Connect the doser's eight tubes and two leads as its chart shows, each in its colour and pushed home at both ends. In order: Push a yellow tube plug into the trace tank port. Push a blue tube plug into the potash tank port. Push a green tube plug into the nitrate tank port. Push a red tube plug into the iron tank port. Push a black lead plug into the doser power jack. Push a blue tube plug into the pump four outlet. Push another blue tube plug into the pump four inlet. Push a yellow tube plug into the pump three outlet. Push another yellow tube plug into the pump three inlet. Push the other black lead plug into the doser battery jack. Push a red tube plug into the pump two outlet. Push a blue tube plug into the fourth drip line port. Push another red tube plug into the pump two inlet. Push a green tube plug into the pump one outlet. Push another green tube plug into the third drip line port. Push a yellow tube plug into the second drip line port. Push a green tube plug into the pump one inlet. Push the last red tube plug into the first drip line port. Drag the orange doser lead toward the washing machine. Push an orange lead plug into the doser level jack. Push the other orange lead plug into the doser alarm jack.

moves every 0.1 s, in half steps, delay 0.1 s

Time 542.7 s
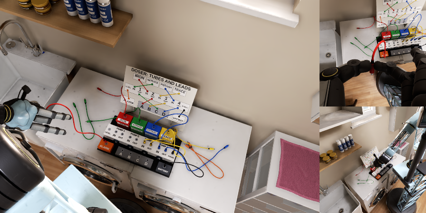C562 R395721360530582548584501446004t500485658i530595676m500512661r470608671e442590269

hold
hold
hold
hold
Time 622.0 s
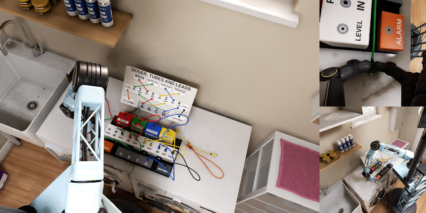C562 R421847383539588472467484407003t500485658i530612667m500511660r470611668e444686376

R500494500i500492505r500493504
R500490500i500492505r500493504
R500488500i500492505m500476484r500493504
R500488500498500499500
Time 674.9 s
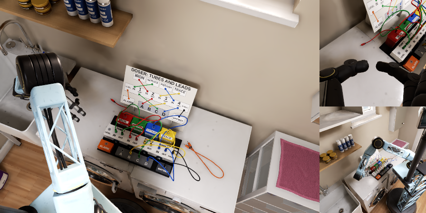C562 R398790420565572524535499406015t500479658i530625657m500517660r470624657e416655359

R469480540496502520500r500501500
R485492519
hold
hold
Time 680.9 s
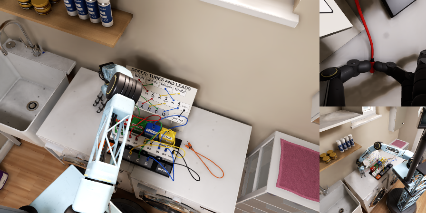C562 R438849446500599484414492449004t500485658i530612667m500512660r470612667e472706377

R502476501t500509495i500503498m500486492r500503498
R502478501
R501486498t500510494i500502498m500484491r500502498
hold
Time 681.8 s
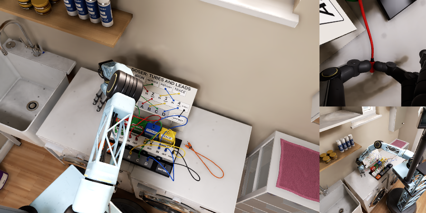C562 R437844446500599484414492449003t500485658i530608670m500512660r470608670e473701377

R449454469490492492500m500480487
R443442455479482484500t500514491i500496502m500479487r500496502
R443430438471472477500
R449420428470464472500t500515491i500495502m500478486r500495502
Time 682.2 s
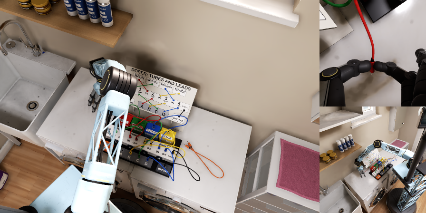C562 R429836440507597478417493444003t500485658i530603672m500512660r470603672e466695377

R465404428470460467500i500496502m500477485r500496502
R482394433471458466500t500515490i500495502r500495502e413442488
R496388441474458465500e418436482
R504388440476458461500
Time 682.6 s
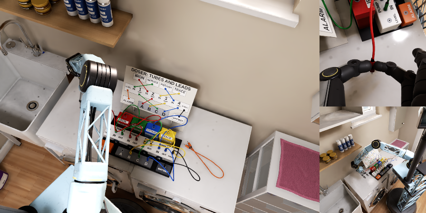C562 R422817426534587465435496424003t500486658i530598675m500512660r470598675e449684376

R509392434479460459500
R516404422480460457500
R529426406483460456500
R540448392488458456500
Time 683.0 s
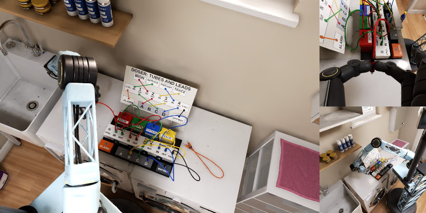C562 R424795412566569470459499409003t500486658i530596676m500512660r470596676e435668370

R546462384493458455500
R550472381496460454500
R553490383497460455500
R558510388499460456500
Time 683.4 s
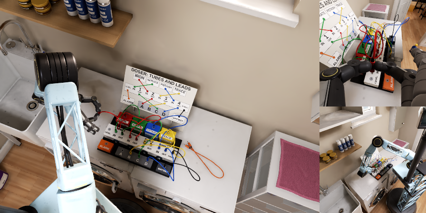C562 R434785389589544491489502401003t500486658i530596676m500512660r470596676e423657362

R555536405504464459500
R549556424507468463500
R545570440506470469500
R541574452506470476500
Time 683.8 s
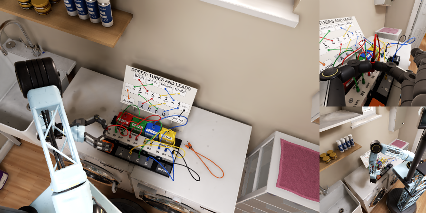C562 R445791370597517518517505402003t500486658i530596676m500512660r470596676e407668362

R539574458508470482500
R537584466505472487500
R535600478501476494500
R532606488501482498500
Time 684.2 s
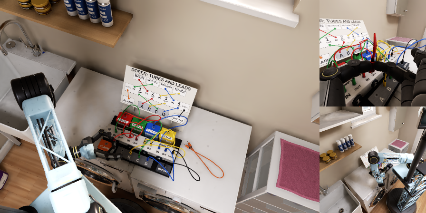C562 R453807362592502538538506408003t500486658i530596676m500512660r470596676e393694364

R527600497500490500500
R520584502
R512564502
R508540502
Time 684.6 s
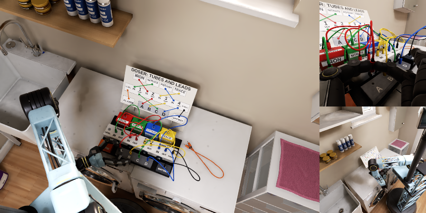C562 R458828361589500546546505411003t500486658i530596676m500512661r470596676e390718365

R504518500
hold
hold
R500498500499498502500
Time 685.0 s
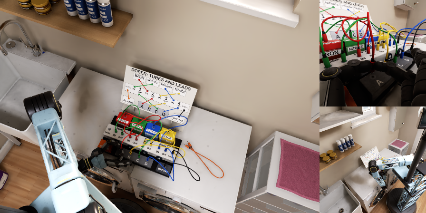C562 R459833362589501546546505411003t500486658i530596676m500512661r470596676e391723365

hold
hold
R501502498
R502504497497502501500
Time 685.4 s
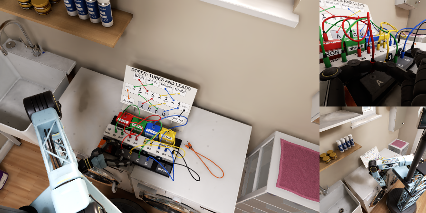C562 R459833362588502547547505412003t500486658i530596676m500512661r470596676e391723365

R500506496
R501506498i500499501m500476484r500499501
R502508501
R503508502
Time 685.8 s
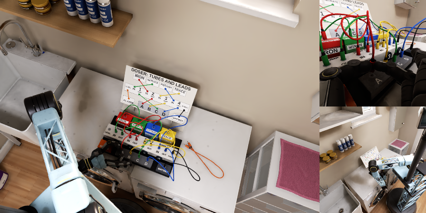C562 R459834361589502546546504411003t500486658i530596676m500512661r470596676e391723365

R504508500
R501510498
R498510499
R496510500
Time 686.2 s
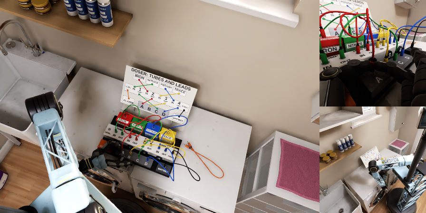C562 R460836361589502546546504411003t500486658i530595677m500512661r470595677e391726365

R496510500
R496510500499500502500
R496512500
R498514499
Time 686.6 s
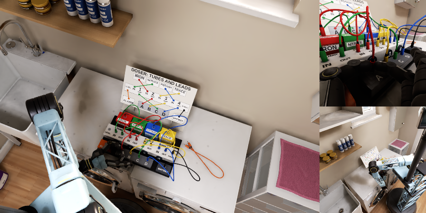C562 R459837361589502546546504411003t500486658i530595677m500512661r470595677e391726365

R498514499
hold
hold
R500500500
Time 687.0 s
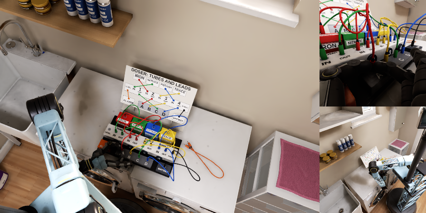C562 R459839361589503546546504411003t500486658i530595677m500512661r470595677e391727365

hold
hold
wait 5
Rt500512493m500479486
Rt500505497m500490495
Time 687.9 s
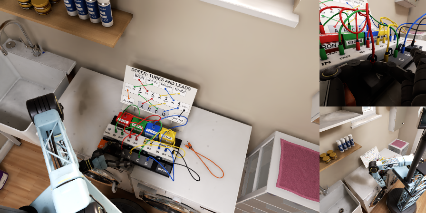C562 R459839361589503546546504411003t500486658i530595677m500512661r470595677e391727365

Rt500499500m500499500
Rm500501500
Rt500499500
Rt500499500m500501500
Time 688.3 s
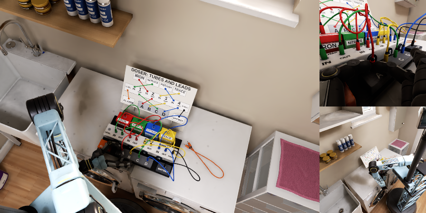C562 R459839361589503546546504411005t500484658i530595677m500513661r470595677e391727365

Rt500497500m500503500
Rt500493500i500507497m500507500r500507497
Rt500491500i500517491m500508499r500517491
Rt500491500i500521487m500505499r500521487
Ri500519487r500519487
Rt500496499i500512491r500512491
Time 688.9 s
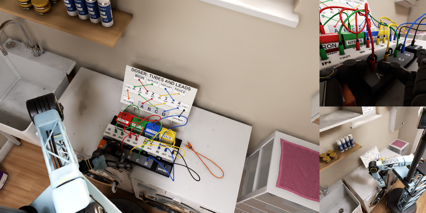C562 R459839361589503546546504411021t500476658i530610669m500520660r470610669e391727365

Rt500499499i500508493r500508493
Ri500504496r500504496
Rt500501501i500505496r500505496
R488498493i500505496r500505496
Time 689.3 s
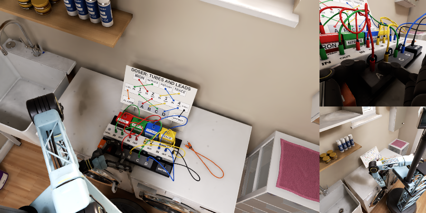C562 R459839361589503546546504411023t500474657i530620661m500521660r470620661e391727365

R473496487t500502501
R459480479t500503500
R450458475t500503500i500501499r500501499
R452426476499502502500
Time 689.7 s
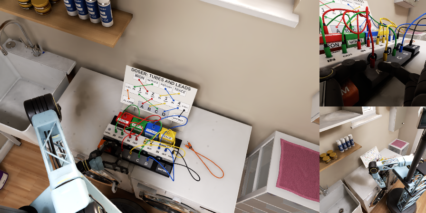C562 R454837359589503546546504411022t500476658i530623658m500521660r470623658e389726364

R460402478497508505500
R492400489494514510500
R529414502493518517500
R556424511492520518500t500501500m500498500
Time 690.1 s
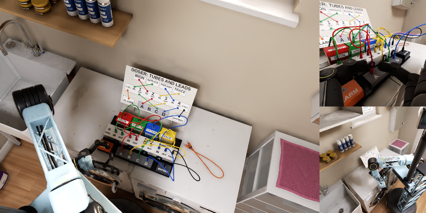C562 R447819355590508542542504409020t500477658i530623658m500521660r470623658e389705364

R573430513491522520500i500501499m500498499r500501499
R583436512492524523500t500499500m500499500
R588438515494524524500t500500499m500499500
R585440515495522522500t500503498i500500499m500495498r500500499
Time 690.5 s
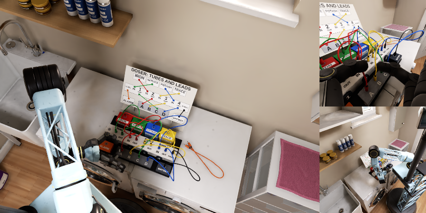C562 R461805357593524527527503404018t500478658i530623659m500519660r470623659e410677367

R584440514495520522500t500502500i500502498m500499500r500502498
R584442513496520523500t500502500m500498499
R586440514496522523500t500500501i500506494m500502501r500506494
R586440514498522524500t500500501i500505496m500501501r500505496
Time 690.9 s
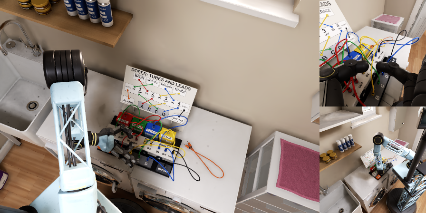C562 R479793360591540512512503401014t500479657i530621661m500517659r470621661e436652361

R585438515499522527500i500505496r500505496
R590436516499522527500
R597434515501524528500i500501499r500501499
R600432517503524527500
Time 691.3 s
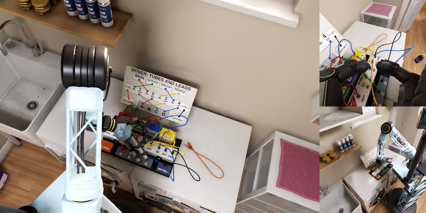C562 R497780362583556497496501400015t500479658i530624657m500518660r470624657e458629345

R602430518503524527500
R600430517503524527500
R595434514506522526500
R584442513506520522500
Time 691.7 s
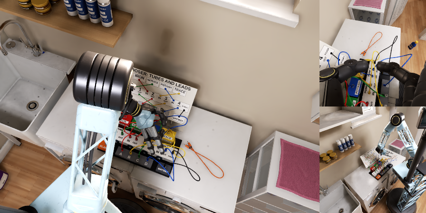C562 R518766365568571484478500403015t500479658i530624658m500518660r470624658e474614324

R568454510506516517500
R550468509504512514500
R528482504
hold
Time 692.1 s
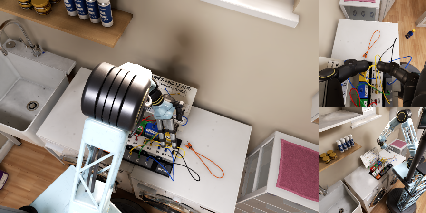C562 R533756368555581479465500406015t500479658i530624658m500518660r470624658e482609312

R500500500
hold
hold
R504502497502500501500
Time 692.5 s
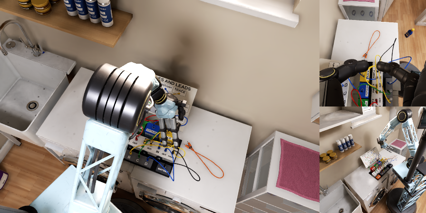C562 R533756368555581479465500406015t500479658i530624658m500518660r470624658e482609312

R520512488503500504500
R545526477502500508500
R570542465502500513500
R585552458505500516500
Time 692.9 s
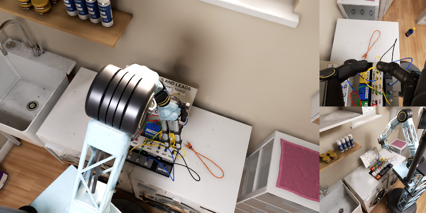C562 R538759365553583480465500406015t500479658i530624658m500518660r470624658e485610311

R595558452506500517500
R602560449505500519500
R603564447505500519500
R604564448506500517500
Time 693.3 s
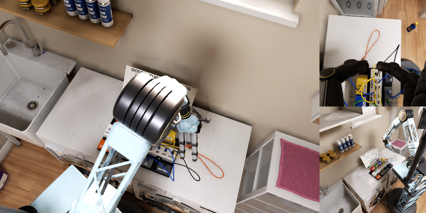C562 R557771356542589482465497406015t500479658i530624658m500518660r470624658e500615309

R603562447506500517500
R603564447505500519500
R597572449507500520500
R585584449508500518500
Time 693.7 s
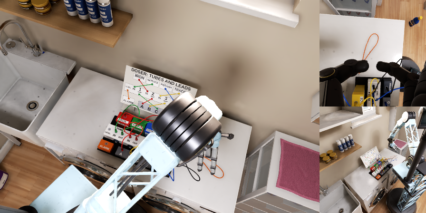C562 R578784346529594485465496406015t500479658i530624658m500518660r470624658e521624302

R563598453506500517500
R544612458506500517500
R532620463506500517500e586594468
R529622461506500517500e582600463
